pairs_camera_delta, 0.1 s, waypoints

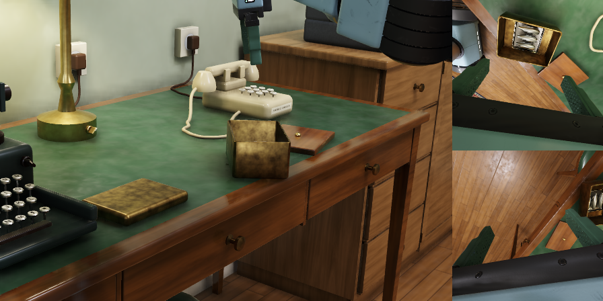R 339 -226 1376, -4 95 30, -99 1 -16, 110. L 50 -190 1460, 11 95 31, -9 -30 95, 110. Camera 479, 4 -95 -30

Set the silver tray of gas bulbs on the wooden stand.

R: position x=-1 y=+24 z=+7 | L: position x=-1 y=+24 z=+7 rotation rx=+0.1 ry=-0.2 rz=-0.1
